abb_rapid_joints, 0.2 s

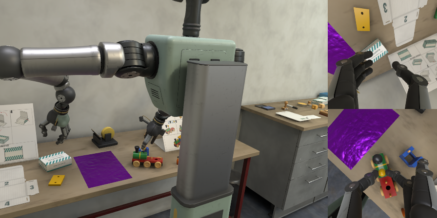R joints 82 17 -124 125 -44 -45 -134, 351 14 113, 28 31 -91, 73 -69 -1, 13, tips 0 -17 145, 23 86 142, 0 14 146, -23 79 145. L joints 61 87 -81 128 -63 -37 11, 425 443 197, 38 20 -90, 34 88 34, 45, tips 0 32 144, 23 -31 146, 0 -30 146, -23 -30 146. Torso joints 866. Base. Camera -735 571 669, 82 -50 -28, -50 -86 7
T_ROB_R: MoveAbsJ [82.4,17.2,-123.6,124.7,-44.0,-44.9,-134.4], vmax, fine, tool0;
T_ROB_R: g_MoveTo 12.8;
T_ROB_R: Set_thumb [0.0,-16.8,144.6];
T_ROB_R: Set_index [23.0,86.4,141.7];
T_ROB_R: Set_middle [0.0,13.7,146.4];
T_ROB_R: Set_ring [-23.0,78.9,145.0];
T_ROB_L: MoveAbsJ [61.1,86.9,-81.2,128.4,-63.2,-36.8,10.7], vmax, fine, tool0;
T_ROB_L: g_MoveTo 45.2;
T_ROB_L: Set_thumb [0.0,32.5,144.3];
T_ROB_L: Set_index [23.0,-30.6,146.5];
T_ROB_L: Set_middle [0.0,-30.4,146.4];
T_ROB_L: Set_ring [-23.0,-30.4,146.2];
Set_torso [866.4];
Set_base [0.0,0.0,0.0];

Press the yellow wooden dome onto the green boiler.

T_ROB_R: MoveAbsJ [82.3,17.2,-123.6,124.6,-43.9,-45.0,-134.5], vmax, fine, tool0;
T_ROB_R: g_MoveTo 0.0;
T_ROB_R: Set_thumb [0.0,-8.3,141.7];
T_ROB_R: Set_index [23.0,88.9,140.0];
T_ROB_R: Set_middle [0.0,0.5,141.4];
T_ROB_R: Set_ring [-23.0,78.9,145.1];
T_ROB_L: g_MoveTo 45.4;
T_ROB_L: Set_thumb [0.0,33.1,144.2];
T_ROB_L: Set_index [23.0,-30.7,146.4];
T_ROB_L: Set_middle [0.0,-30.6,146.4];
T_ROB_L: Set_ring [-23.0,-30.1,146.1];
Set_base [0.1,0.0,0.0];
